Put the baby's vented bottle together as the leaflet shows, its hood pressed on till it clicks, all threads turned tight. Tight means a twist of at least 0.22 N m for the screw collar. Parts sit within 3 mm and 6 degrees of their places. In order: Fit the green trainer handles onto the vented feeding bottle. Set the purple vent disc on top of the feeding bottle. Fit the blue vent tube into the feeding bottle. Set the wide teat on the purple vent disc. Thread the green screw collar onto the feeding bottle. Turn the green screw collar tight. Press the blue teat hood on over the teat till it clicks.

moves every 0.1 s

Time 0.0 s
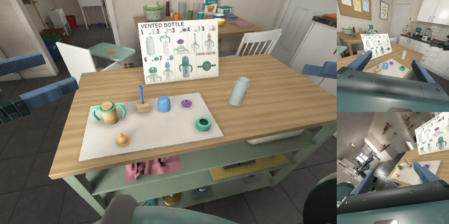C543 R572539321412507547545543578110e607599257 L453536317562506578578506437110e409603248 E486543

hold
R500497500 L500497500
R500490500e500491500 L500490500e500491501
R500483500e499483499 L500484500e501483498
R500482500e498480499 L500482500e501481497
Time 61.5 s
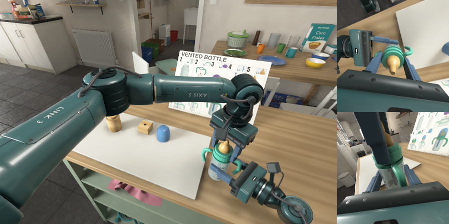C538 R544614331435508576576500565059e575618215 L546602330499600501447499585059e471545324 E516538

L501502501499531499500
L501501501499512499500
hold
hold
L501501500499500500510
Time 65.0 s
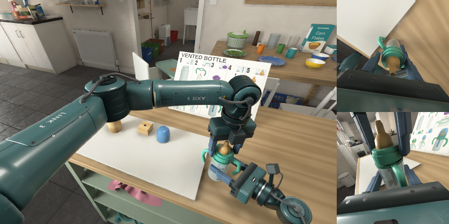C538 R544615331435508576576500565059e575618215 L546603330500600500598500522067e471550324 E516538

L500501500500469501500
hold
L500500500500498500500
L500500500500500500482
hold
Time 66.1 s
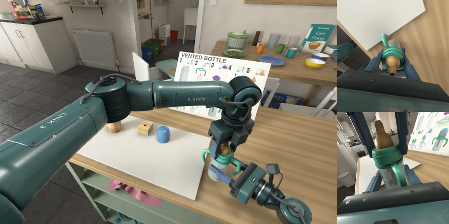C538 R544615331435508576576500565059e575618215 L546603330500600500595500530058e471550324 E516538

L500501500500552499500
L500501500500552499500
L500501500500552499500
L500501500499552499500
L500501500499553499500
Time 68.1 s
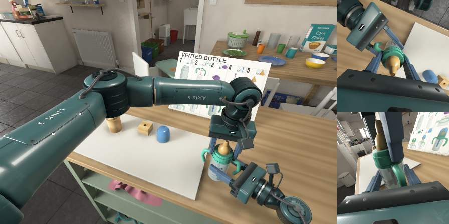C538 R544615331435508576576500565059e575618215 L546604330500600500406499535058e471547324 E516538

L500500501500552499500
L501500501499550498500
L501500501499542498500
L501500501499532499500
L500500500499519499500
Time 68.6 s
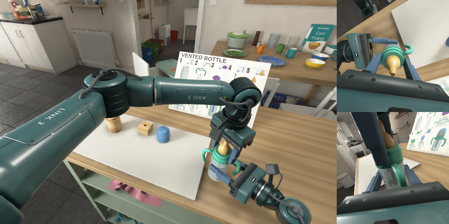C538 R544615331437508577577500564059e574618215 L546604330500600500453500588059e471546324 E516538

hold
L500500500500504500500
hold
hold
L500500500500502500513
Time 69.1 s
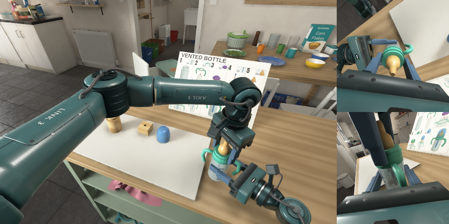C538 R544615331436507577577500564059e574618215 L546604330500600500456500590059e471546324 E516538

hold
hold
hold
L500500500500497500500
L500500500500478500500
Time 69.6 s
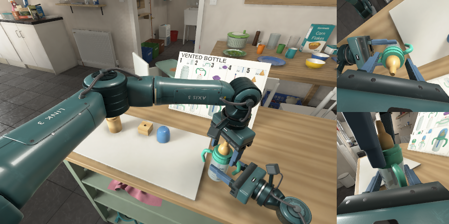C538 R544615331435507576576500565059e574618215 L546604330500600500453500588072e471546324 E516538

L500500500500459501500
L500501500500449501500
L500501500500447501500
L500500500500447501500
L500500501500448501500
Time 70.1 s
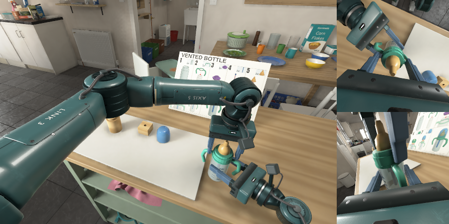C538 R544615331435507576576500565059e575618215 L546604330500600500401500515072e471547324 E516538

L500500500500448500500
L500500500500447500500
L500500500500447501500
L501500501500447501500
L501500500500447501500
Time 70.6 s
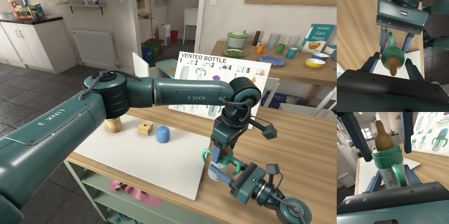C538 R544615331435507576576500565059e575618215 L546604330500600500431500427072e471547324 E516538

L500500500500447501500
L500500500500447501500
L500500501500447501500
L500501501500447501500
L500501500500447501500
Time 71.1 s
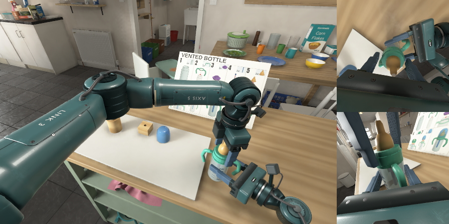C538 R544615331435507576576500565059e575618215 L546604330500600500521500402072e471548324 E516538

L500500500500448501500
L500500500500451501500
L500500500500469501500
hold
L500500500500498500500
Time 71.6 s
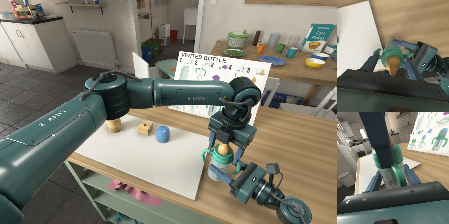C538 R544615331435507576576500565059e575618215 L546604330500600500570500429072e471548324 E516538

hold
hold
L500489501
L499477502
L495466505502498499500
L490462509504495497500
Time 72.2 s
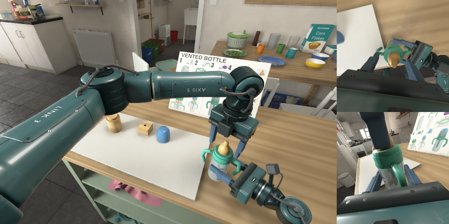C538 R544615331435507576576500565059e574618215 L545596331501600501571500430072e469544325 E516538

L482465517507491494500
L475474524509488493510
L471486527510486492500
L470496528511486492500e460503503
L471505527511486493500
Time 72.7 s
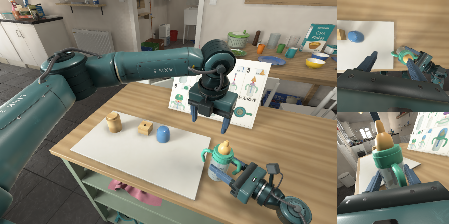C538 R544615331435507576576500565059e575618215 L532584343512598519584500446082e451539327 E516538

L472510526511486494500
L473512524512486495500
L474514524512486495500
L474516523512487496500
L473518523513486497500
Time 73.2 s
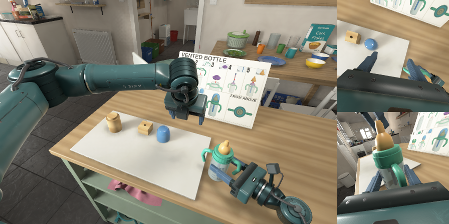C538 R544615331435507576576500565059e575618215 L518590356514590542595500469082e435543326 E516538

L473520524513486497500
L473523524513486497500
L472526524513487498500
L472528522512488499500
L476528519509491500500
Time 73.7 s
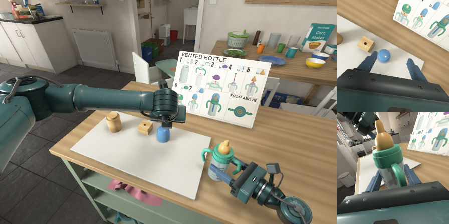C538 R544615331435507576576500565059e575618215 L503602368504577564600500493082e426551324 E516538

L482525514505495500500e492510496
L488522510e495507497
L492519506e497506498
L497513502
L499505501
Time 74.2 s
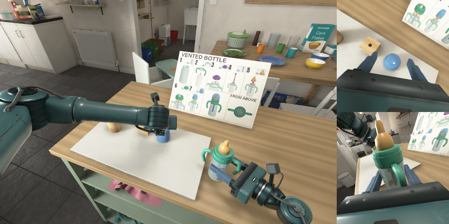C538 R544615331435507576576500565059e575618215 L497613373502574568600500497082e424555322 E516538

hold
hold
hold
L502509502
L504518504
L504522503
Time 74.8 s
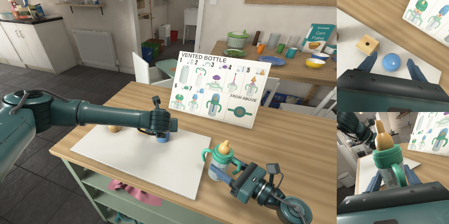C538 R544615331435507576576500565059e575618215 L498618374502574568600500497082e425557322 E516538

L502520502
L501519500
L500518500
L500511500
L500504500
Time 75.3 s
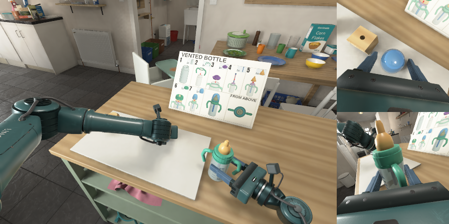C538 R544615331435507576576500565059e575618215 L498626374502574568600500497082e427562322 E516538

hold
L500500500500500500466
hold
hold
hold
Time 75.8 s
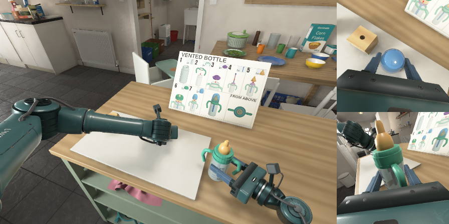C538 R544615331435507576576500565059e575618215 L498626374502574568600500497059e427562322 E516538

hold
hold
hold
hold
L502490499500501500500
L505479496500502500490
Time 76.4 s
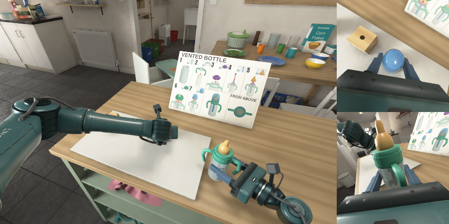C538 R544615331435507576576500565059e575618215 L498624374502574568600500497054e427561322 E516538

L511472492500507500500e495485502
L516471488500512500500e494482502
L519471485500516500500e492482501
L521473484500518500500e494484501
L521475484500519499500
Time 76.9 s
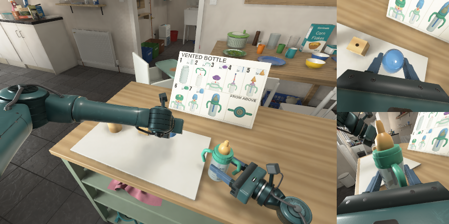C538 R544615331435507576576500565059e575618215 L507609367517573566597500474053e424553323 E516538

L521477484500519499500
L520478484500519500500
L520480484500519500500
L520481484500519500500
L520482483499518500500
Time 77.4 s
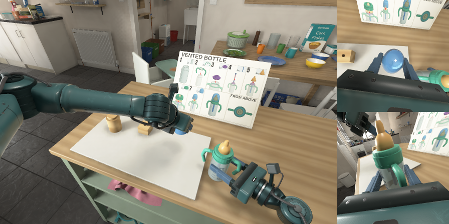C538 R544614331435507576576500565059e575618215 L517598359538573556582501443053e422547322 E516538

L520481483499519500500e501485501
L520482482500519499500e501486501
L520483482500519499500
L521483481500519499500
L522483480500519500500
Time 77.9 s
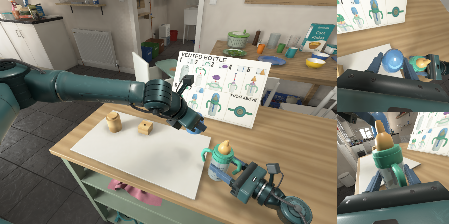C538 R544615331435507576576500565059e575618215 L528588349555573540558500418053e423540323 E516538

L523484479500519500500
L525485477499519500500
L527487475499518500500e518491505
L528494473500516500500e520493505
L528504473500513499500
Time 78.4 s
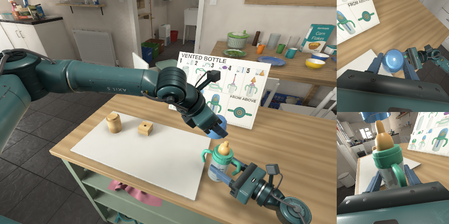C538 R544615331435507576576500565059e575618215 L542582336565574519528500404053e431536325 E516538

L520516481500507500500
L511523490
L503526497
L500522499
L500513500
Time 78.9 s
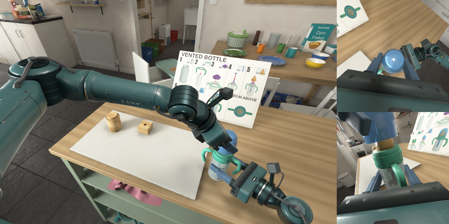C538 R544614331435507576576500565059e575618215 L548591330566574515522500402055e437541326 E516538

L500506500500500499490
L500502501500500500490
L500500501500500500490
hold
L500500500
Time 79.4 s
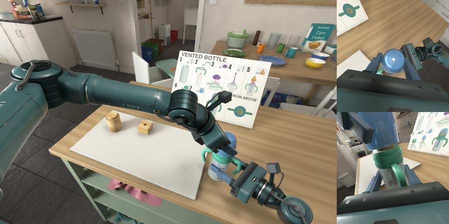C538 R544614331435507576576500565059e575618215 L548593330566573515522500402058e437542326 E516538

hold
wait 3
L501501501
L502503501
L501505500
L500507500
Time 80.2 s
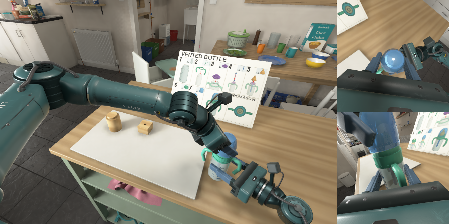C538 R544614331435507576576500565059e575618215 L548594330566573515522500402058e437543327 E516538

L500509501
L500510501
L500510500
L499511500
L499511500
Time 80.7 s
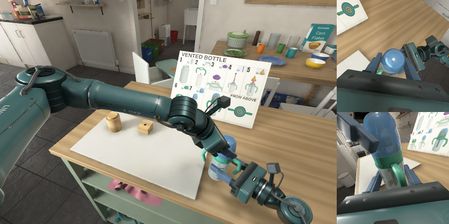C538 R544614331435507576576500565059e575618215 L548596331567572516522501402058e437545327 E516538

L499512500
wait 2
L499507500
L499502500e502494500
Re500497499 L499500500
L499498500
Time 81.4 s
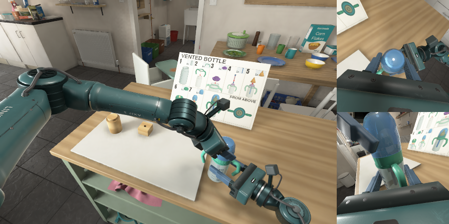C538 R544616331435508576576500565059e574618215 L548598331567573516522501402058e437546326 E516538

hold
hold
L500499500
R501504500499500499526 L500501500499500500521
hold
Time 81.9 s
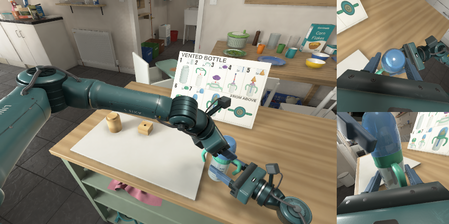C538 R544616331435509576576500565068e575618215 L548597331566573515522500402068e437545326 E516538

hold
hold
hold
hold
R501500498 L498499500
R507500490 L491493498
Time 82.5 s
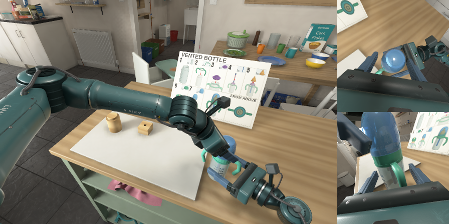C538 R544616330435509576576500565085e575618215 L548597331566573515522500402079e437545326 E516538

R515499482 L482486497e482488497
R520498477 L476482497
R521497476 L472481498
R521495476 L467479502
R521491476 L462477506
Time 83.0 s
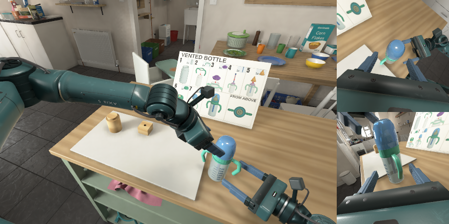C538 R554614319435509576576500565085e580615203 L535588330566573515522500403079e423540323 E516538

R521484475 L460477507
R523479474 L460478508
R521477477e509491480 L467481507e469491481
R516480482 L475486506
R509489490 L487493503
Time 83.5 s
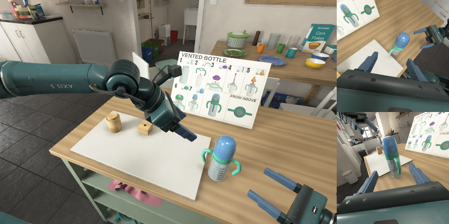C538 R564604307435509576576500565085e586610193 L516577334566573515522500403079e405535314 E516538

R503497497
hold
hold
hold
hold
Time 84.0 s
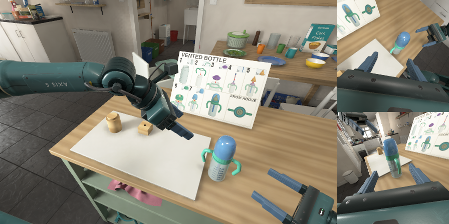C538 R565603306435509575576500565085e586610192 L515576334566573515522500403079e404535313 E516538

R500500500
hold
hold
hold
hold
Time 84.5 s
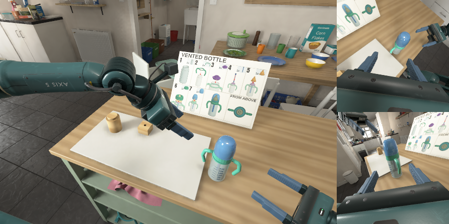C538 R565603306435509575576500565085e586610192 L515576334566573515522500403079e404535313 E516538

done
